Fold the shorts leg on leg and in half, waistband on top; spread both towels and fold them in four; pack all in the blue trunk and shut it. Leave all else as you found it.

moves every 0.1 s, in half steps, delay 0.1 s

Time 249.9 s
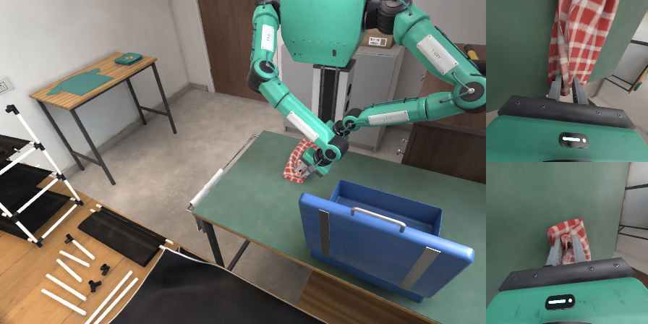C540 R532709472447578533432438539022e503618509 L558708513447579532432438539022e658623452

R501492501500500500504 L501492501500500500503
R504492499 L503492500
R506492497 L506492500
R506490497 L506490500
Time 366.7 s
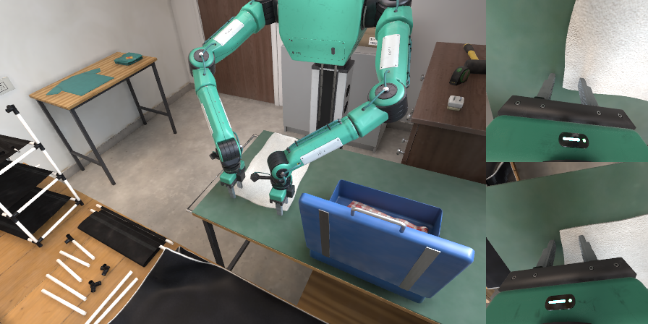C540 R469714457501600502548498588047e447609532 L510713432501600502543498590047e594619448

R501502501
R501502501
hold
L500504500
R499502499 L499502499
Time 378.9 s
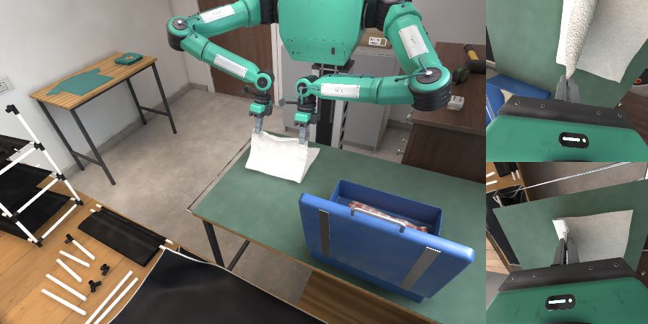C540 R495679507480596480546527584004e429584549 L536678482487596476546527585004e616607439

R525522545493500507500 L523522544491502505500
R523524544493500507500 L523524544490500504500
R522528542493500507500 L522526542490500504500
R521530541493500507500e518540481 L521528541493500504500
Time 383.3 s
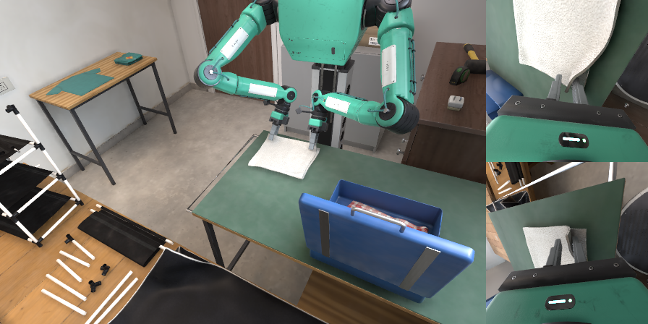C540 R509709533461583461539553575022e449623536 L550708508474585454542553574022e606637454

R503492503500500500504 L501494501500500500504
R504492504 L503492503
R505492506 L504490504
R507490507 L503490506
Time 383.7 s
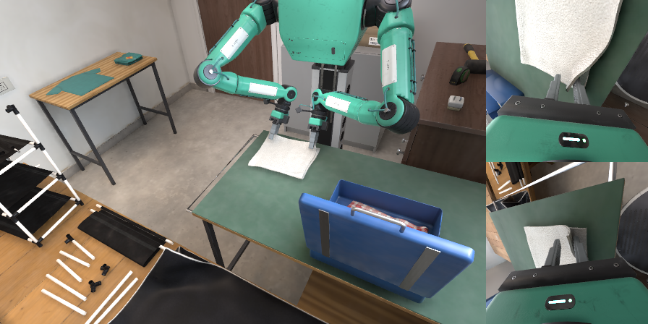C540 R509707533461583461539553575026e449622536 L551706508474585454542553574026e606637454

R507490507500500500503 L503490506500500500503
R505490506 L504490507
R504488504500500500503 L504488507500498500503
R503486503501496499500 L504486507e494496497
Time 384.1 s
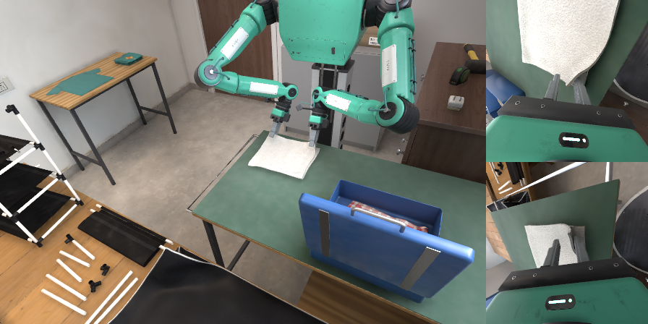C540 R510706534462584461539553575029e449623536 L551704509474585454542553574029e606637454

R503482503506494497506 L505484509504496499504e497494497
R498474504513488496500 L504480510510490499500
R497468503514484495500 L504480510513486499500
R497476503510488496500 L504486507508490500500
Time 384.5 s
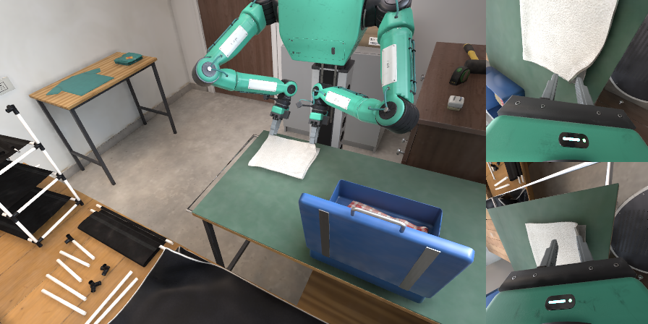C540 R510702535465586463536549580038e447618535 L552701510476587456539550578036e606637453

R500490503
L500498503
hold
hold
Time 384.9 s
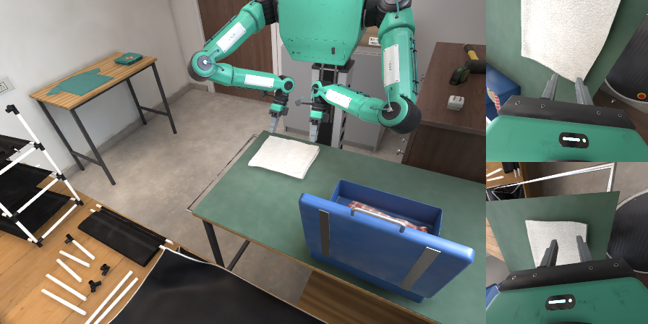C540 R510699535468588465532544584038e445613535 L552699511478588459535547581036e608637453

hold
R501500501 L501500501
R500502500
hold
hold
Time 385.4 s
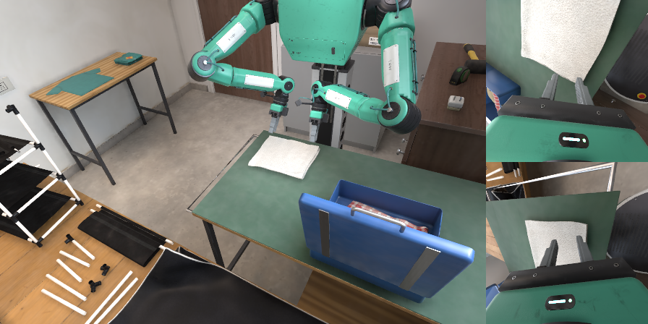C540 R510699535468588465532545584038e445613535 L552699511478588459535547581036e608637453

R501498501
hold
R501496501 L501498501503498500500
R499492501503498500500 L501494501503496500500
R497488500504494499503 L500488503506494500504
R494484500507492499500 L498484504507490502500
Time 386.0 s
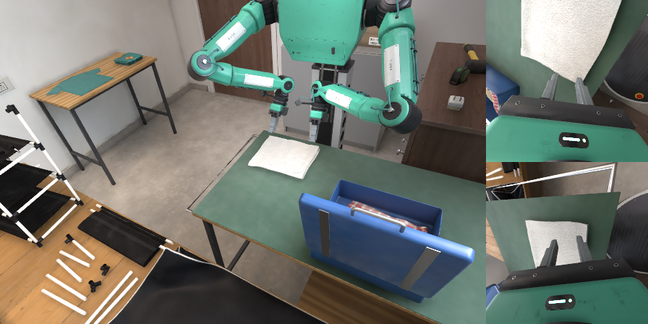C540 R510698534469589466531543585038e445612535 L552699511479589460534545582036e608637453

R492480500507490499504 L497480506510486502506
R489478497509488498500 L497476508513484502500
R486478494511486498503e466462525 L494476508514482501504
R483478491511484498500e461472541 L490478509514482501500
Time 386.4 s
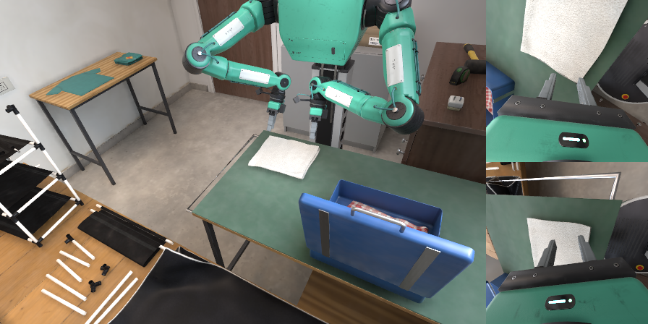C540 R507694534473591469525538589048e442605536 L551694512482592465524538589047e610637453

R481482491511484498500e457476547 L487482512514480504503
R479486489511482498500e459480550 L487486512514478504500
R477490486511478498500e459482556 L487490512513476502500
R473494482512472495500e456480567 L482494513511472501500
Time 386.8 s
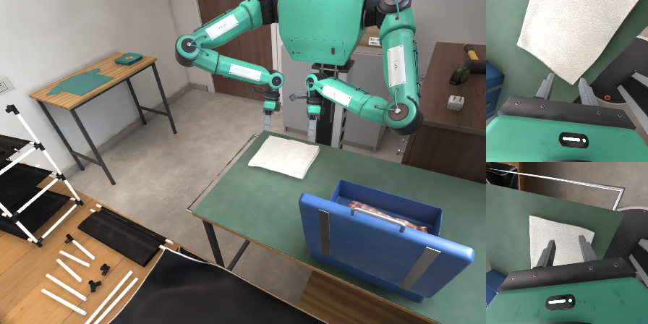C540 R503691531478594474513529595048e433600545 L549691514485595473509529595050e612639454

R469496477513466494503e454480574 L475496514508470500500
R463494471512464492500e459482577 L469496517508468500500
R460494468512466492500e467484571 L465496518508468500500
R458494465513466494500e473486562 L465496518510468502500
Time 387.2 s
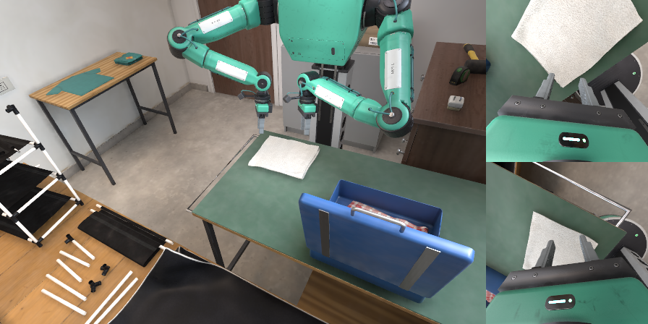C540 R496690526489597479490520597051e424596560 L543690517491597477487521597050e608645459

R461496466513464494500e482484543 L462496518510468502500e466512520
R465498467512464492500 L462498518508468500500e456500511
R469498469510464493500 L461498519508468500500e453490505
R476496471512466495500e500472492 L464498519510470502500e459488505
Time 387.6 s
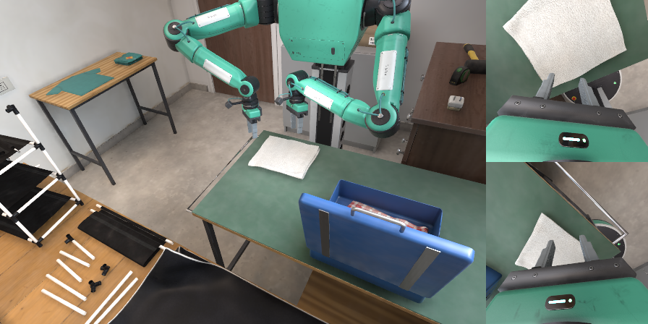C540 R487690518499599486466512593051e420592570 L534690521496598483464515592050e601648463

R484498474510468496500e500494497 L465498521507470502500e457486504
R490500477507470496500e500506500 L466502520503472503500e455484503
R491506481503472497500 L468506518500476503500e459490508
R494510478501474499500 L467508517500476503500e468504518
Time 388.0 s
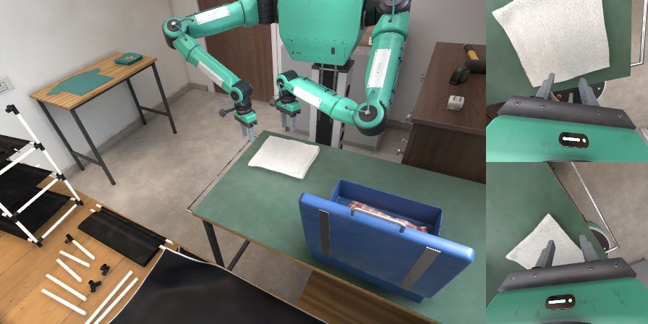C540 R483690513504600493445508583051e420589569 L526690526498599486445511583050e591645465

R498512477501476499500 L468512518500476503500
R500516476501476499500 L468518518500476503500
R502522479501476499500 L468520518500476503500
R504524480501474499500 L468522518499476501500
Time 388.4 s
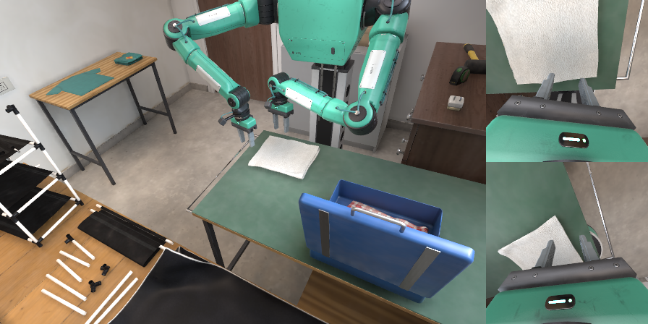C540 R482694508507600495431508572051e421589565 L519694529499599486431510572050e584648470

R507526481501474499500 L468526518499476501500
R511528482503476497500 L468526518500476503500
R513526485501478499500 L472526517500478503500
R515522487501482499500 L478522515500482503500
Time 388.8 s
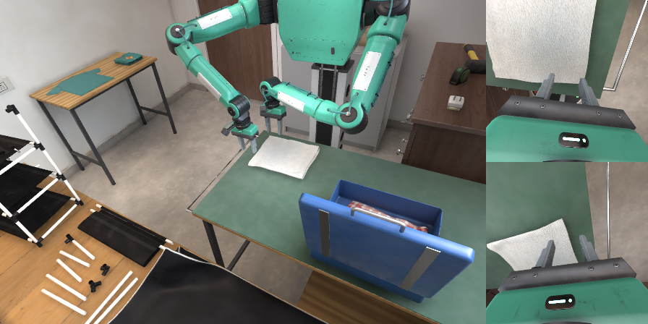C540 R484700504509600499419508558051e424592559 L511699533501599486419509558050e580652478

R513518491501486499500 L482518513500486503500
R510514493500490500500 L488512508500490503500
R507508496500492500500 L494506505499494501500
L498502504
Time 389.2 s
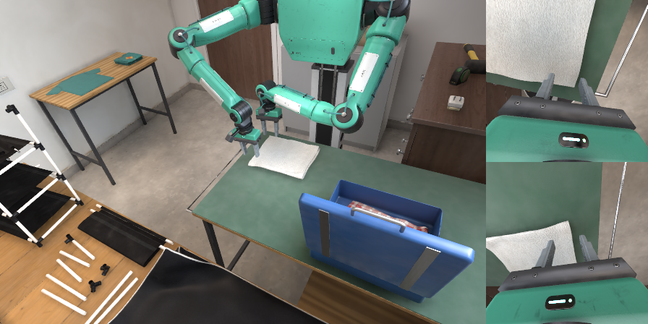C540 R486704502510599500414509550051e427595555 L507703535502599485413509549050e578655483

hold
hold
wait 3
R503496500 L503498500
hold
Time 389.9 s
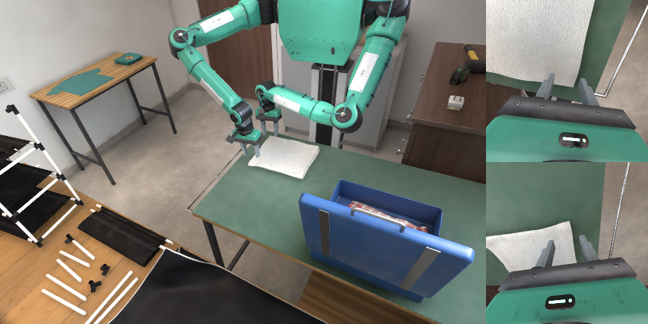C540 R486704501510599501413509549051e427595554 L507704536502599485413509549050e577655484

hold
L503498500
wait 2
R504504502 L503502500e499496496
R504508502 L501508501e499496496
R504514502 L501514501
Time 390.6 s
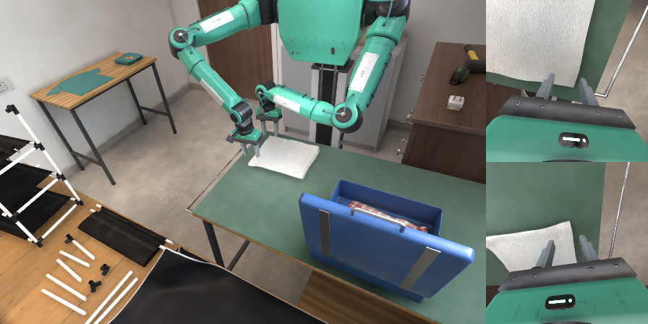C540 R486704501510599501413509549051e427595554 L507704536502599485413509549050e577655483

R504518502 L500516503
R504518502 L501516504
R504518502499500501500 L501516504
R504518502e506508492 L500518503
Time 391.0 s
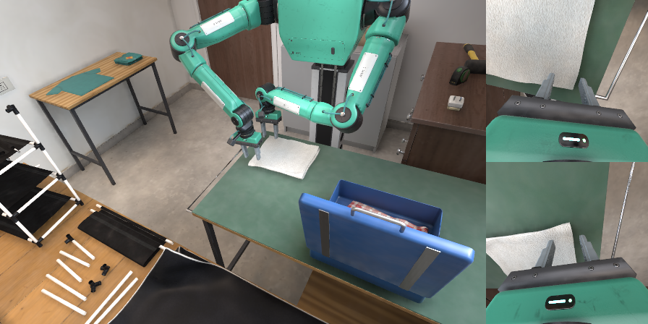C540 R486708502510599501413509549051e428598553 L507707536502599485413509549050e577655484

R504518502 L500518503
R503514500 L501514501501498501500
R504512502 L501510501
L501504501500500500500
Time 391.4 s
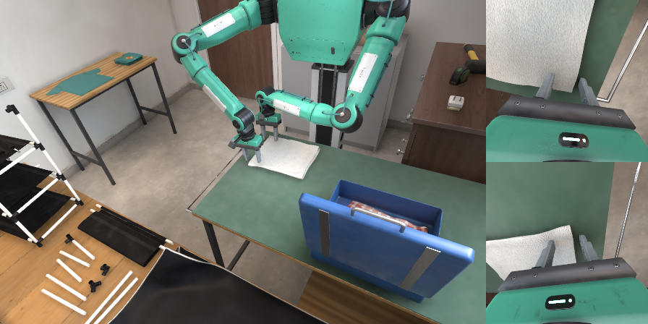C540 R487712502510600500413509549051e429600552 L507711536502599485413509549050e578657485

hold
R501498501
hold
hold
R501500501 L503502500
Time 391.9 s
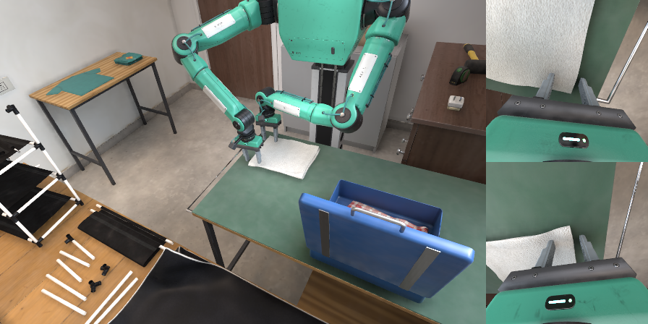C540 R487713502510600500413509549051e429600552 L506712537502599485413509549050e578657486

R501502501 L503504500
R503502500 L503504500
R503502500 L503504500
L503504500
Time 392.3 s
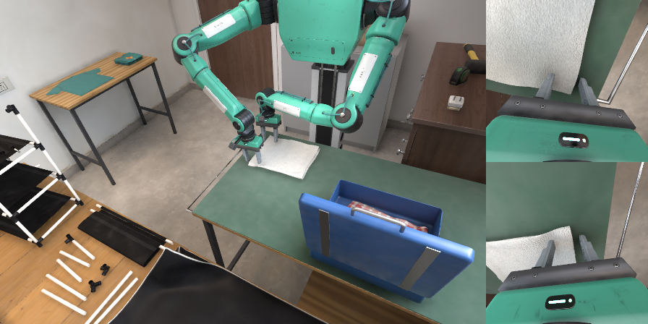C540 R487713502510600500413509549050e429601552 L507713536502599485413509548050e578657486

R501502501 L503504500
hold
R503502500
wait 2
R503502500500500500496 L504504499500500500496
R506502500 L506504497
R506502500501500501494 L507504496500500500490
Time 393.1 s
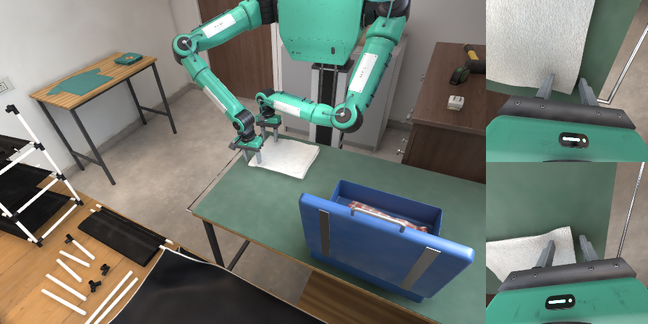C540 R487714501510599500413509549047e429601552 L507713536502599485413509549050e578657486

R507502499 L507504496
R507504499501500501494 L507504496500500500493
R509504498 L509504495
R507502499500500500493 L507504496500500500495
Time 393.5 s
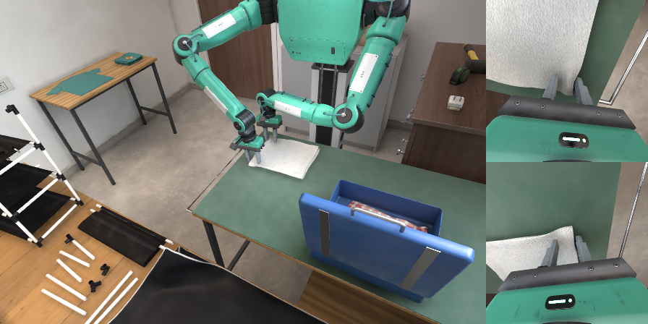C540 R488714501510599500413509549035e430601551 L508713536502599485413509548033e579657485

R510502496 L509504495
R509504498501500501494 L509504495501500501494
R509502498 L512504495
R510502496500500500492 L512504495499500501492
